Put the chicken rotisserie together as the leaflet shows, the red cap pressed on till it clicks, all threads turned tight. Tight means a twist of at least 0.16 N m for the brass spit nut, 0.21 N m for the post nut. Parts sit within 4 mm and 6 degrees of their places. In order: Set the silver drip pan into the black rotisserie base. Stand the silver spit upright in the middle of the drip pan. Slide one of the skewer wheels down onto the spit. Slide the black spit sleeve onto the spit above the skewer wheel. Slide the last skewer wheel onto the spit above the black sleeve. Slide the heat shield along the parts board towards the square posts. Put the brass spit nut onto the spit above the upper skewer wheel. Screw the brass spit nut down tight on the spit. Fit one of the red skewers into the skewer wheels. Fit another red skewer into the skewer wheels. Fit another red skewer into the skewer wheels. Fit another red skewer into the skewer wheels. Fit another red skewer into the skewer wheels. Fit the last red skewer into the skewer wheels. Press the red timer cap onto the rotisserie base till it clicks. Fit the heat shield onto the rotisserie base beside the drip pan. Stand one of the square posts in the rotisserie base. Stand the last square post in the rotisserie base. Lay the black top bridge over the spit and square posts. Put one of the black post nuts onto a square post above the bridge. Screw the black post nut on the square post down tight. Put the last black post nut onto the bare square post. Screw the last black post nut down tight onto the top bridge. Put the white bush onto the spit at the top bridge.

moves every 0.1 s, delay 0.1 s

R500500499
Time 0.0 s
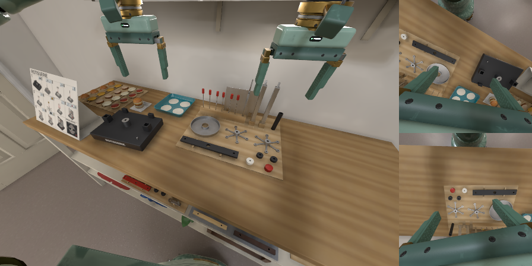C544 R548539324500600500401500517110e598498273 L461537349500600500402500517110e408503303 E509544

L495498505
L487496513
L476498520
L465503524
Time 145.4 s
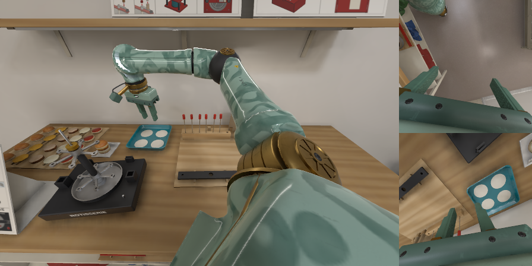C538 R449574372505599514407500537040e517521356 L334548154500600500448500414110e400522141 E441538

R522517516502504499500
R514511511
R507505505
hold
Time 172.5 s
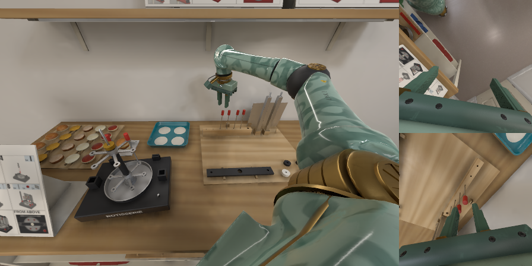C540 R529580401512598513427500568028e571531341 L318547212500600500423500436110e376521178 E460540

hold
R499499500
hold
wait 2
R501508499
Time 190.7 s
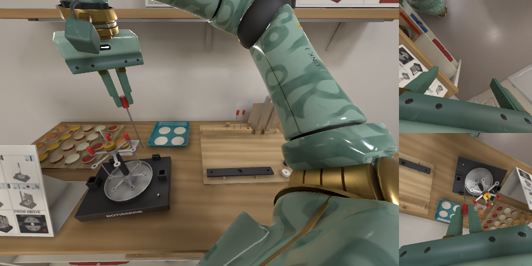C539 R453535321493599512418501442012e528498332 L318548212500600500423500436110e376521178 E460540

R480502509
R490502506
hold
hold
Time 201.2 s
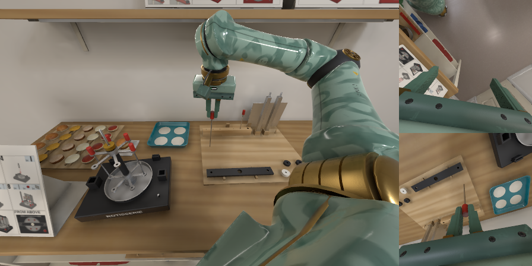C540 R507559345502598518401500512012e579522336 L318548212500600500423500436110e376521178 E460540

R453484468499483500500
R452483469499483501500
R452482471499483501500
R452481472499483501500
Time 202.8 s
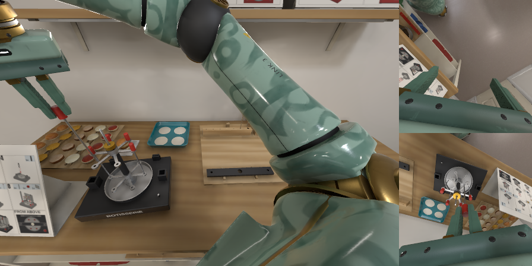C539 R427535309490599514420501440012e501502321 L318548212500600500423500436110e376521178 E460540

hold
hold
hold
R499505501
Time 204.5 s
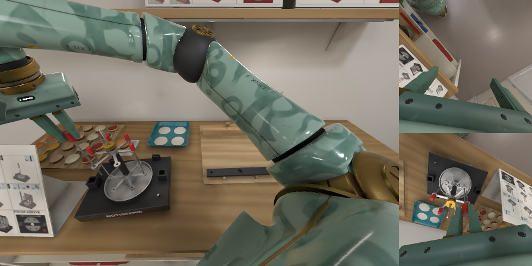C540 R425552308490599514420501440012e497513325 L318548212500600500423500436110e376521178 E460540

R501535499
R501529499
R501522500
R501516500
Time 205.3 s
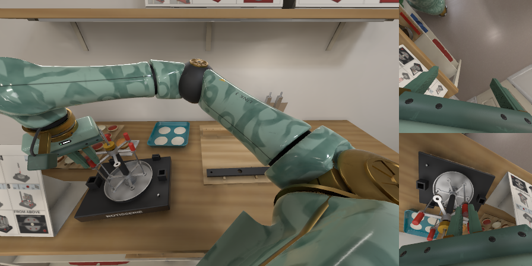C540 R425574308490599514420501440012e497526329 L318547212500600500423500436110e376521178 E460540

hold
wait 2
R500499500500500500516
hold
hold
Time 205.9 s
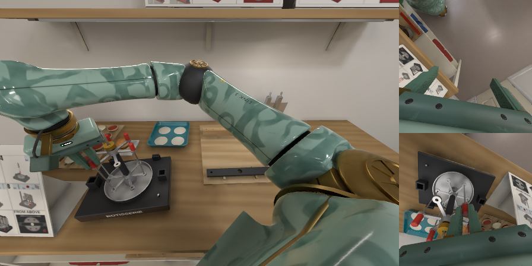C540 R425574308490599514420501440024e497526329 L318548212500600500423500436110e376521178 E460540

hold
R502494499
R503482497
R507476499
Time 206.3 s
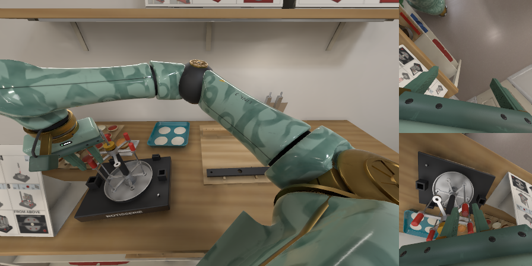C540 R425573308490599514420501440028e497526329 L318548212500600500423500436110e376521178 E460540

R514477503
R525481511500502500500e522488512
R538484520500505500500e535489519
R546488525500509500500e543490521
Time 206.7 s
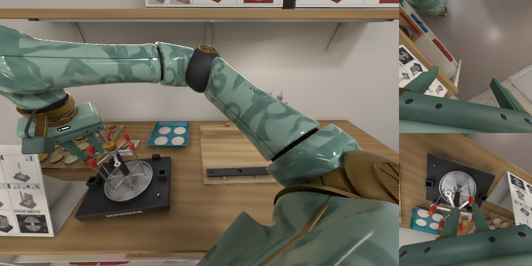C539 R431564310490598514419501441028e502519331 L318548212500600500423500436110e376521178 E460540

R550490527500513500500e547490519
R551492527499516499500
R551494527499516499500
R552497528500516499500
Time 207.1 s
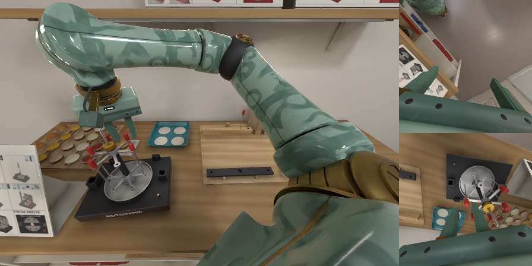C540 R451559321492598516410500456028e522515339 L318548212500600500423500436110e376521178 E460540

R552499529500517499500
R551502529500517499500e550504505
R550504529500517499500e549509503
R550505530500517499500
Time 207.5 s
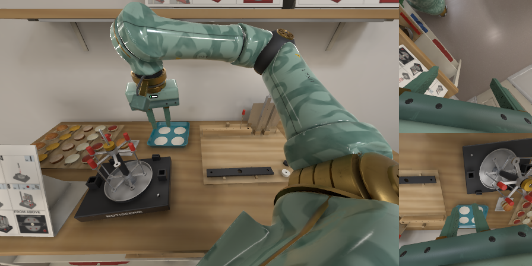C540 R473559333496598517402500479028e545514342 L318548212500600500423500436110e376521178 E460540

R550507531500516499500
R549508531500516499500
R549510532500517499500
R548511533500517499500
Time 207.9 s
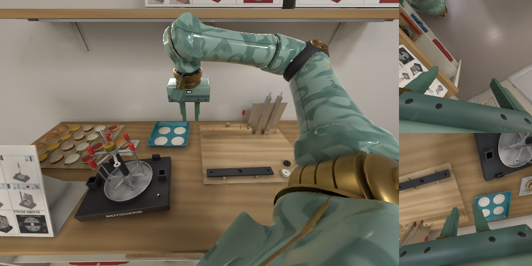C540 R494562345500599517400500502028e565519341 L318548212500600500423500436110e376521178 E460540

R547512533501517499500
R546512534501517500500
R545513535500516500500
R544513536500516499500
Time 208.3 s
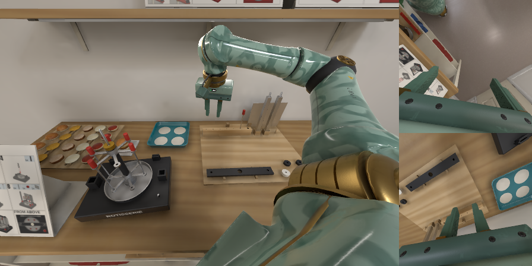C540 R514566359504598517404500527028e581527336 L318548212500600500423500436110e376521178 E460540

R544514537501517499500
R543514537501517499500
R541514538500516499500
R540513540500516499500
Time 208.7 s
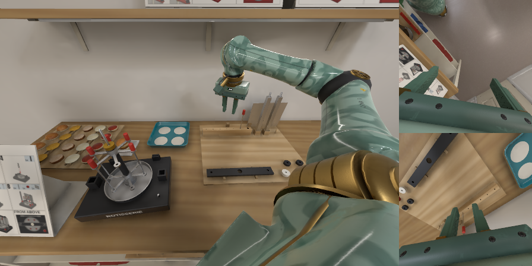C540 R532572375508599515413500549028e590533332 L318548212500600500423500436110e376521178 E460540

R539512542501516499500
R536511541501513500500
R532509539501507500500
R525507533
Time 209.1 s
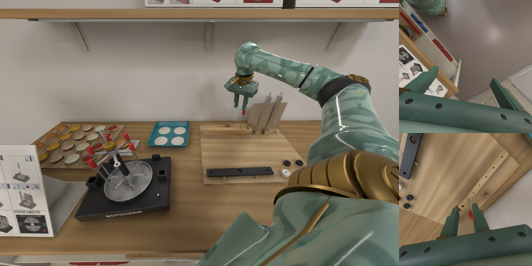C540 R548577392511599512426500567028e590535332 L318548212500600500423500436110e376521178 E460540

R518505524
R511502515
hold
hold
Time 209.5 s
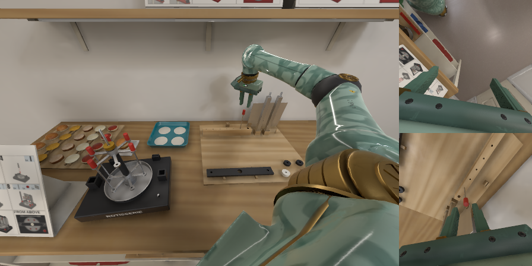C540 R556580402511599512427500568028e587535334 L318548212500600500423500436110e376521178 E460540

R500500500
hold
R501505501
R502513501
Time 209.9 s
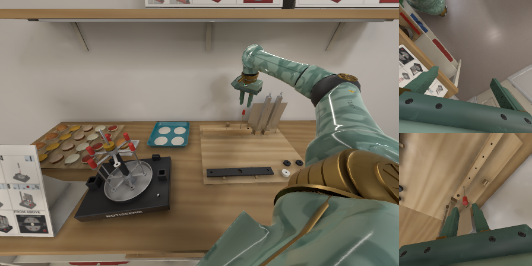C540 R556580403512599513427500568028e587535334 L318548212500600500423500436110e376521178 E460540

R503519501
R502521502
R502520502
R502517501
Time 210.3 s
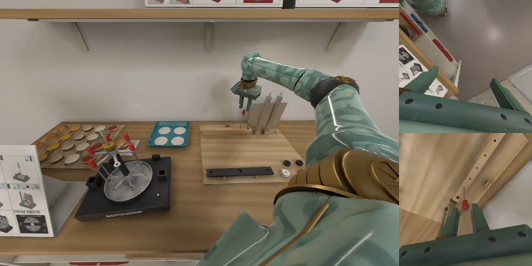C540 R557587404512599513427500568028e587537334 L318548212500600500423500436110e376521178 E460540

R502511501
hold
R501500500501500500500
hold
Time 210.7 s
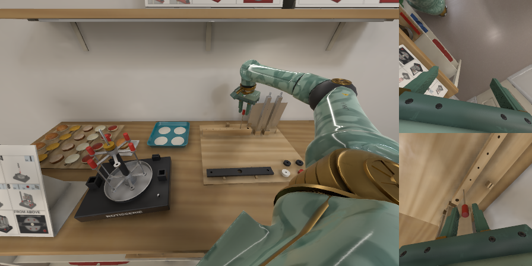C540 R558592404512599512427500568028e587538334 L318548212500600500423500436110e376521178 E460540

R500499500500500500471
hold
hold
R500500499
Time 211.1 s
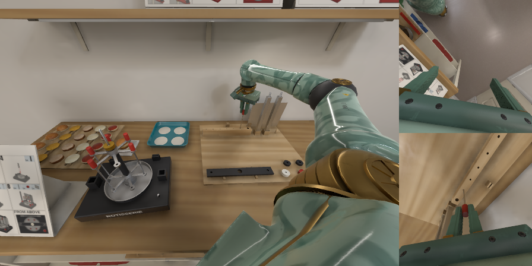C540 R558592404512598513427500568012e587538334 L318548212500600500423500436110e376521178 E460540

hold
hold
R500500500
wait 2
R500490500
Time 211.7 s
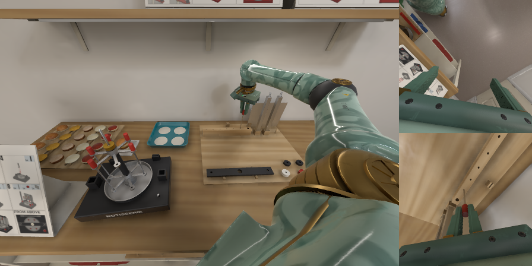C540 R558592404512598513427500568012e587538334 L318548212500600500423500436110e376521178 E460540

R499480500
R499474499
R499472499
R499471499
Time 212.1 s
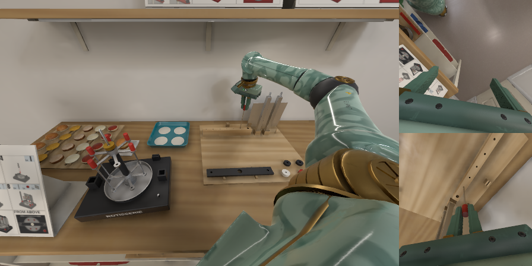C540 R558584404512598513427500568012e587537334 L318548212500600500423500436110e376521178 E460540

R499474498
R500485487
R499497473
R492506462
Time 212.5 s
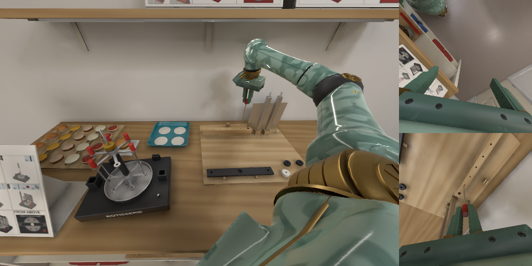C540 R557575400512598513427500568012e588535333 L318548212500600500423500436110e376521178 E460540

R483511457499499500500
R476513458499493500500
R473513462499486500500
R472511465499483501500
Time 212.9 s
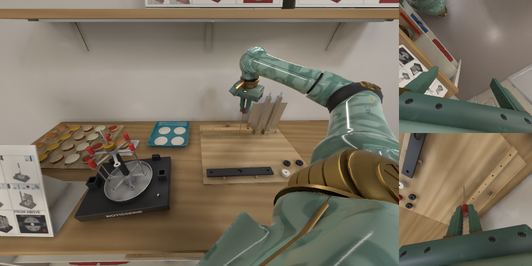C540 R549579383511598515422500563012e595538327 L318548212500600500423500436110e376521178 E460540

R472509468499482501500
R472508469499482500500
R471506470499482500500
R470504470499481500500
